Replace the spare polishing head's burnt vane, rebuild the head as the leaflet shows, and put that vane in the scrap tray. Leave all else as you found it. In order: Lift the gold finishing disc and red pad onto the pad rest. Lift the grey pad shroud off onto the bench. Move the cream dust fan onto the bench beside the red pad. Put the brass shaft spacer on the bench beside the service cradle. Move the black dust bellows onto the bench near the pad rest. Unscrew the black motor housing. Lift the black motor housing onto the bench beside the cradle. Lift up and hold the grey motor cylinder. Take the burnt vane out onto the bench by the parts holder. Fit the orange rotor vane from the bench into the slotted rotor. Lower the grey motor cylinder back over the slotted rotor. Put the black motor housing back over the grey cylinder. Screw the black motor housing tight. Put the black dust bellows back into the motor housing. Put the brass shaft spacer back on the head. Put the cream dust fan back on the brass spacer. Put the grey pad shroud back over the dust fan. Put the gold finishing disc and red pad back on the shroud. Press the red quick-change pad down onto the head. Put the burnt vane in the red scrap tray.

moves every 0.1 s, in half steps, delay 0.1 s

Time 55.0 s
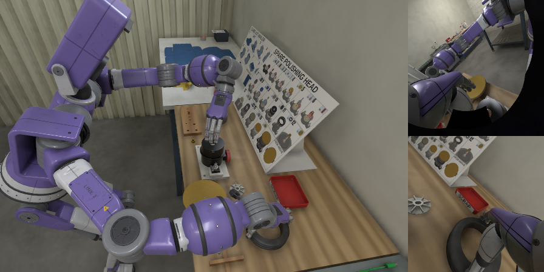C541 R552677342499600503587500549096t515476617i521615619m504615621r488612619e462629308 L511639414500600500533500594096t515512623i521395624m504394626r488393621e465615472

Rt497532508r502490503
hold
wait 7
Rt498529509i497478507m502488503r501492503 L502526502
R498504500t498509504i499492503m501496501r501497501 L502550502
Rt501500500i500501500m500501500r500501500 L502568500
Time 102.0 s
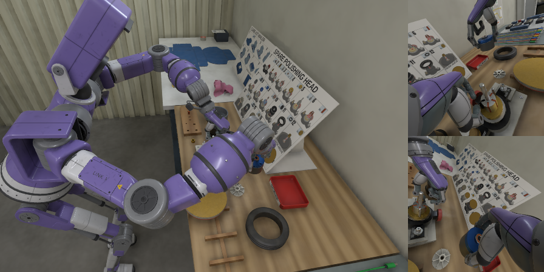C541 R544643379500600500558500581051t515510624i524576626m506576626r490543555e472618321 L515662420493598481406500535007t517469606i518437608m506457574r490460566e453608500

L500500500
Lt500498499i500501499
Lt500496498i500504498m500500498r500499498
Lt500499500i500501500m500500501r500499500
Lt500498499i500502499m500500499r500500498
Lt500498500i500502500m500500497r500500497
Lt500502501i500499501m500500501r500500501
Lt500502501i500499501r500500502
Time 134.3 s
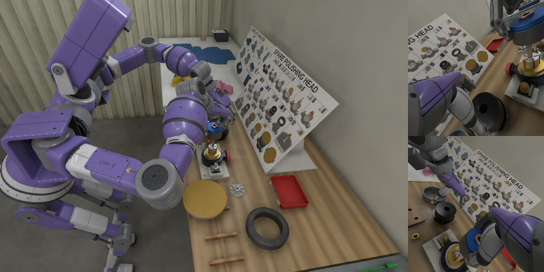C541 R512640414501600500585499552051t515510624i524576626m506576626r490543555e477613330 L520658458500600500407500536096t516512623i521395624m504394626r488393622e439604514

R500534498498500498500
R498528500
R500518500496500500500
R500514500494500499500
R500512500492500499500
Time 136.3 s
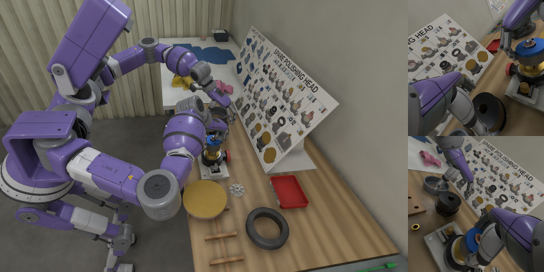C541 R512654414502600499585499552051t515510624i524576626m506576626r490543555e476619328 L520658458500600500407500536096t516512623i521395624m504394626r488393622e439605514

hold
hold
R500502500502500500500
R500506500504500500500
R500512500
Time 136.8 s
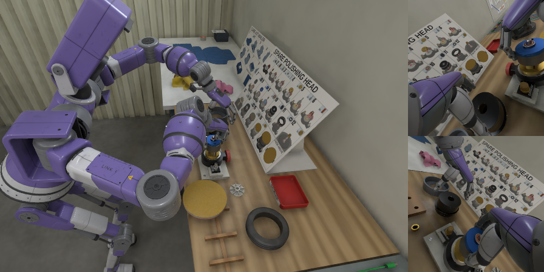C541 R512655414502600499585499552051t515510624i524576626m506576626r490543555e476620328 L520658458500600500407500536096t516512623i521395624m504394626r488393622e439605514

R500514500
R500518500502500500500
R500518500
R500516500
R500510500
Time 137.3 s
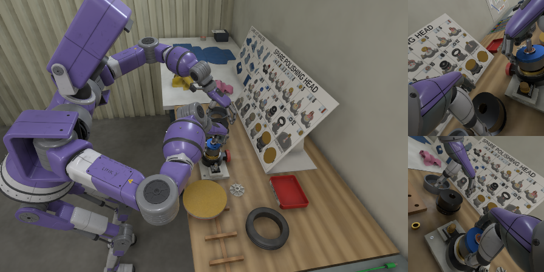C541 R512659414502600501585498552051t515510624i524576626m506576626r490543555e475623327 L520658458500600500407500536096t516512623i521395624m504394626r488393622e439605514

R500504500
hold
hold
R500502500t500510499i499495499m500496499 L498522498
Rt500499500i500499500m500499500 L496540498500498500500
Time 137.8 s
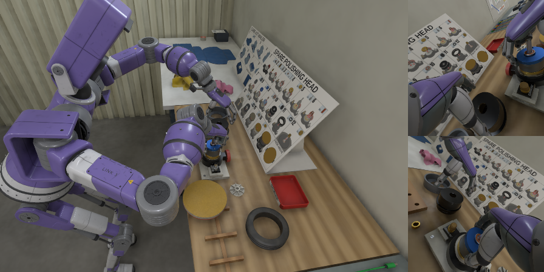C541 R512660414502600501585498552051t515510624i524576626m506576626r490543555e475623327 L520658458500600500407500536096t516512623i521395624m504394626r488393622e439605514

Ri500501500m500501500 L496544500
Rt500499500i500502500m500502500 L500532500
Rt500499500i500503500m500503500 L500520500
R500498498t500498500i500503500m500503500 L500510500t499493501i500503501m500503500r500503500
R500482500t500493500i500510500m500511500r500498504 Lt499491501i500508501m500508500r500509500
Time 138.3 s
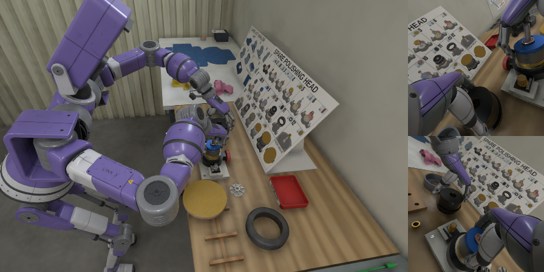C541 R512661414502600501585498552056t515507624i524579626m506579626r490543555e475624327 L520666458500600500406500535096t516512623i521395624m504394626r488393622e440609514

R500462500t500493500i500511500m500512500r500499505 Li500512501m500512500r500512500
R500442500t500496500m500509499r500499505 Lt500494500i500501500m500510500r500510500
R500430500t500501500r500499506e505460507 Lt500499501i500495499m500505500r500504500
R498428502r500499505e505458507 Lt500491501i500500501m500501500r500502500
R498430502r500499504e505460509 Lt501473501i499514503m500506500
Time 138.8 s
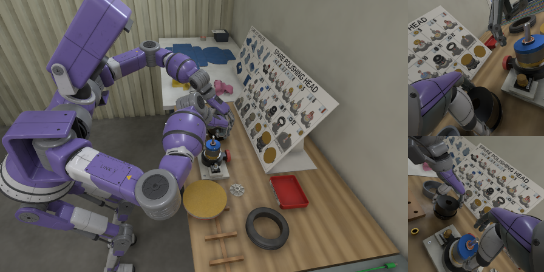C541 R512648414502600501585498552073t515502624i524590626m506590625r490541563e476618328 L520667458500600500406500535088t515504624i521397625m504405625r488406622e440609514

R500442500r500500502 Lt502457497i499525503m500511500
R502458500 Lt503451493i499527502m500514499
R500478500r500500501 Lm500515499
R500490500 Lt503455493i499522501
Lt502457494i499521501
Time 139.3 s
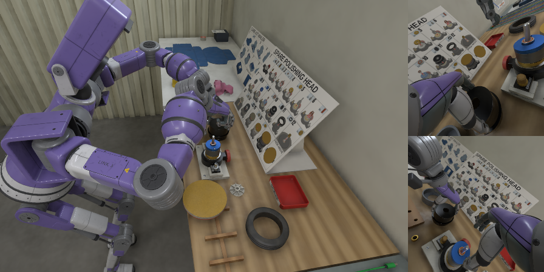C541 R512637414502600501585498552072t515503624i524590626m506590625r490541566e476611329 L520667458500600500406500535079t515499625i521403626m504405625r488406622e440609514

Lt502459495i499520502m501515499
Lt502462496i500519502m501514499
Lt501464497i500518502
Ri500501500 Lt501465497m501513499
Rt500496500i500507498m500503500r500500501 Li499518502
Rt499483497i499520493m500513497r499502515
Rt500470490i498532487m499527491r497525542
Rt499468484i497531484m498530488r496561546
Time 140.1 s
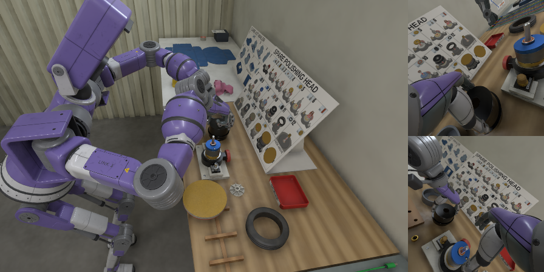C541 R512637414502600501585498552093t515493623i524603622m506598624r490540575e477611329 L520667458500600500406500535080t515498625i521403626m504404625r488406622e440609514

Rt500477484i498521487m498526486r497587521
Rt500489491m499515490r500567497
hold
Rt501498498r501510494
R502500496t500501501i500498502m500499502r500502500 L500498498
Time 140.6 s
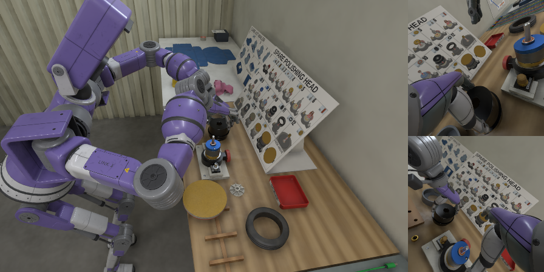C541 R512637414502600501585498552096t515465607i521630607m504630608r487628605e477611329 L520667458500600500406500535080t515498625i521403626m504404625r488406622e440609514

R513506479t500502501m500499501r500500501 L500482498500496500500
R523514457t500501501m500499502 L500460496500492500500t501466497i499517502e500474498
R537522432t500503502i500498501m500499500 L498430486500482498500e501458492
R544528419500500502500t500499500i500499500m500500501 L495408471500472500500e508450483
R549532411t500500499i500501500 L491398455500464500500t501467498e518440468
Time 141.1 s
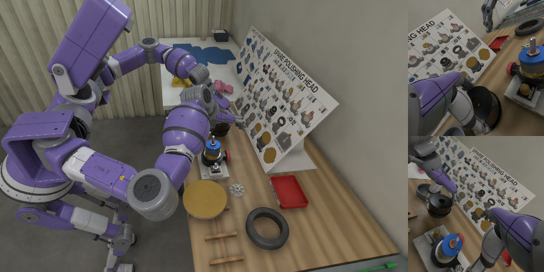C541 R518640404501600501585498552096t515466609i521627609m504628610r487629606e474613324 L520657456500600500403500526080t514498625i521403626m504404625r488406622e440605514

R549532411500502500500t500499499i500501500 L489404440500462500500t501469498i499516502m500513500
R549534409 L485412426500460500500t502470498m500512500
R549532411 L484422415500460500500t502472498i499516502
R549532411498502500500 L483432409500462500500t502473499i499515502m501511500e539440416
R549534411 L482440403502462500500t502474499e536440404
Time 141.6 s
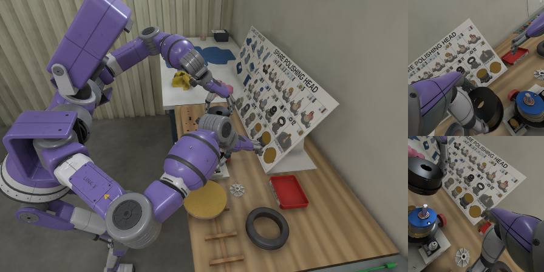C541 R529648384501600501586499551096t515466608i521628609m504629610r487629606e466618311 L517637441500600500400500495079t514497625i521402626m503405625r488406622e447590502

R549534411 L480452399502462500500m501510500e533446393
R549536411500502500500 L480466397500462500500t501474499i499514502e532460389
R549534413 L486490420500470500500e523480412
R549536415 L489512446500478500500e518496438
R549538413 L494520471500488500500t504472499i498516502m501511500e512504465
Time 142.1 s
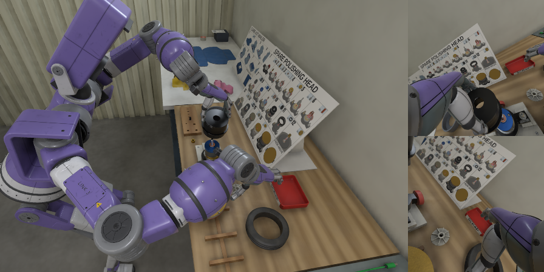C541 R543658359500600500586500550096t515466608i521628609m504629610r487629606e461621306 L512627416500600500408500462079t511497625i522402626m503404625r488406622e454578476

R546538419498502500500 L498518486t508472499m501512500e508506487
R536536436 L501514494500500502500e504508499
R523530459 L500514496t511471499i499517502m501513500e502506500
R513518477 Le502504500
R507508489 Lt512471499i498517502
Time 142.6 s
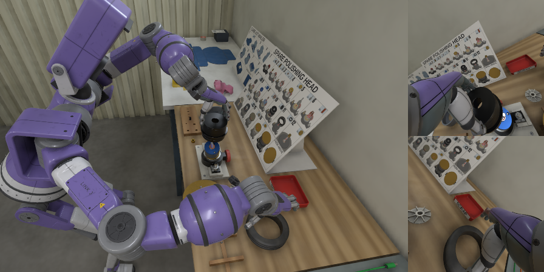C541 R552666343500600500587500550096t515466608i521628609m504629610r487629606e461624307 L511628414500600500409500458079t509497625i521402626m503404626r488406622e456579472

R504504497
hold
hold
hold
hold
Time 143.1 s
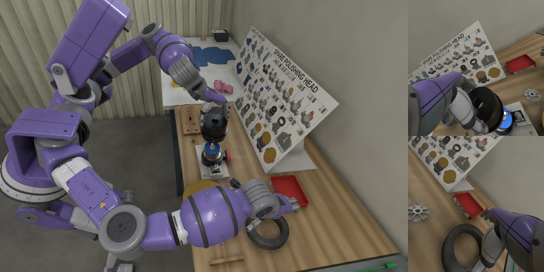C541 R552667342500600500587500550096t515466608i521628609m504629610r487629606e462624308 L511628414500600500409500458079t513498625i520402626m503405626r488406622e456579472

hold
hold
hold
Lt507471499i499516502m502510500
hold
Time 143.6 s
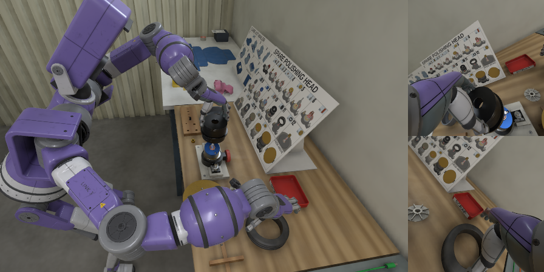C541 R552667342500600500587500550096t515466608i521628609m504629610r487629606e462624308 L511628414499600500409499458079t514498625i520402626m503405626r488406622e456579472

L502514500498500498500t506470498m502511499
L501520506495500493500t500470498i499518502m501511499
L497532508493500493500t498469497
L497548506t497469497
L500550500
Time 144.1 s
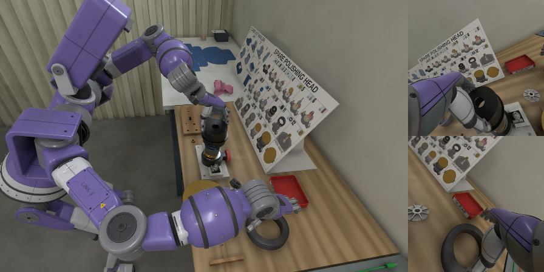C541 R552667342500600500587500550096t515466608i521628609m504629610r487629606e462624308 L511635414502600497409501458078t519497625i520402626m503406626r488406622e456581474

L500538498e506514499
L500530500t499471498i500517502e504508499
L500532502t499472499i500516502m502510500e506514501
L500542502t499473499i499515502e508520501
R500502500 L500550500e508522501
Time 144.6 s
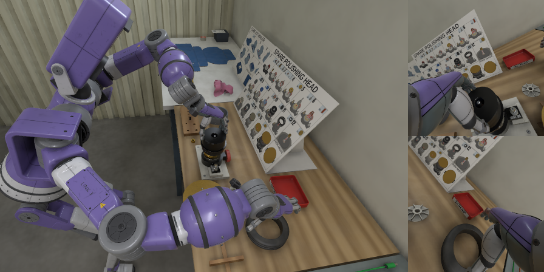C541 R552667342500600500587500550096t515466608i521628609m504629610r487629606e462624308 L511645414502600497409501458079t515498625i521402626m504405626r488406622e458586475

L500544500t500471498i499516502e508520499
L502530500t501468497i499517501m501511499e506514497
L502518500t503466497
L502518500
L502518500500478500500t506469499i499514502m501510500
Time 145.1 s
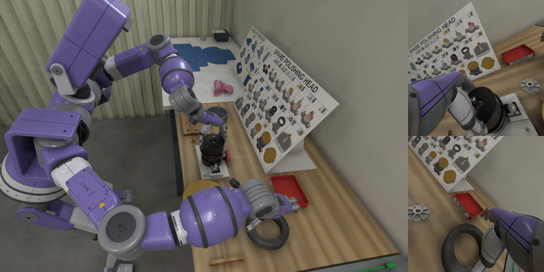C541 R552667342500600500587500550096t515466608i521628609m504629610r487629606e462624308 L511652414502600496409501458079t511498624i521403626m504406626r488406622e460589475

L500518498502442500500t506472499i499513502m501509500
L500518496502416500500t507475500i498511502e520514418
L500516496502406500500t508475500i498510501m500508500
L502516496502406500500t510475500e522556422
L502518496502404500500t511474500e521576424
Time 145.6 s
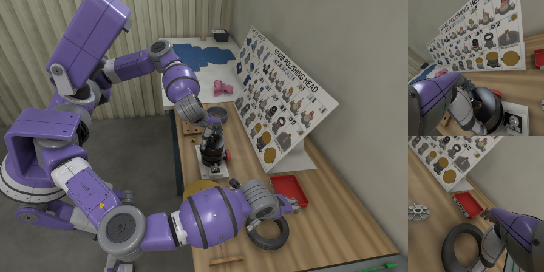C541 R552667342500600500587500550096t515466608i521628609m504629610r487629606e462624308 L510653413504600497447500415079t510499624i521404626m504406626r488406622e463591462

L502516498502428500500e511554445
L500508498500462500500t510477500i498512502m500510500
Lt517477500i496513502m499512500
Lt519476500
hold
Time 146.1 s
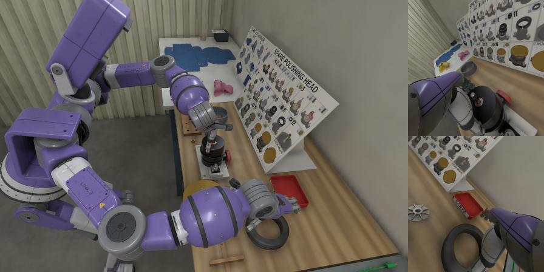C541 R552667342500600500587500550096t515466608i521628609m504629610r487629606e462624308 L510654413504600499483500401078t507497624i521402626m504405626r488406622e465601452

Lt519476500m499510500
hold
L504506500500524500500t520476500
L506506503500570498500e496472552
L508506503500602498500e486454579
L512506503500614498500t500476499i503514502m503505499e482470597
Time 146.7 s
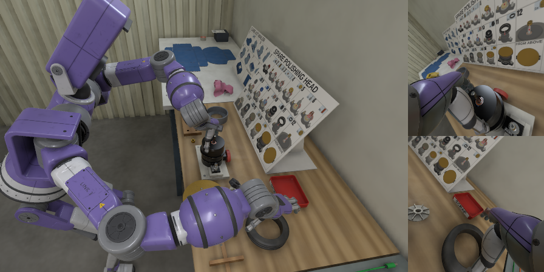C541 R552667342500600500587500550096t515466608i521628609m504629610r487629606e462624308 L510654414504600499462500408078t516497625i517402626m501407626r488407622e465599457

L514506500500616500500
L512506498500620500500t498476499i503513502
L508506497500618500500t506477500i501511502e472516599
L508506497500622498500t511478501m502505500e469520591
L507506495498614498500t512478501i500510502e471526575
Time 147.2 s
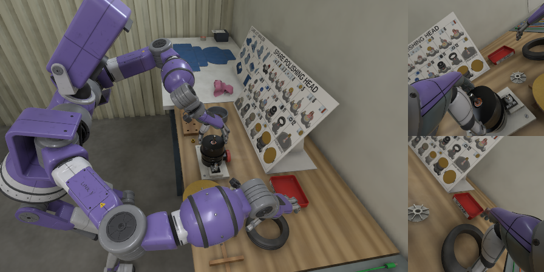C541 R552666342500600500587500550096t515466608i521628609m504629610r487629606e462624308 L511654415500600497400500494078t509498624i520403626m502406625r488407622e459596483

L507506493498606500500
L505504491498598500500t509475500i500511502m501504500
L503504488498596500500t508473499i500513502m501505500
L501504488496594500500t507471499i500514502
L500504486498596500500e521576476
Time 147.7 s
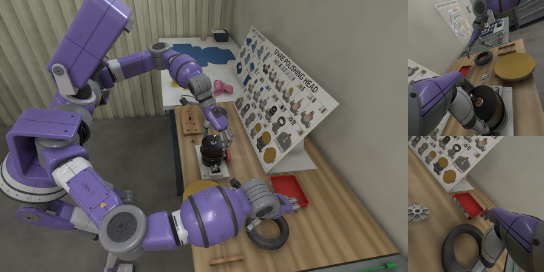C541 R552667342500600499587500550096t515466608i521628609m504629610r487629606e462625308 L513654415497600498432500573078t515498625i519403626m502407625r488407622e455604495

L500504486498602500500e530588449
L497508488498610502500t503483500i500508501m501503500e538568420
L496508487498616502500t500497500i500501500m500501500e541530394
L493506489498602500500t499501500i500499500m500499500r500499500e535502395
L493504491498560500500t499502500m500498500r500498500
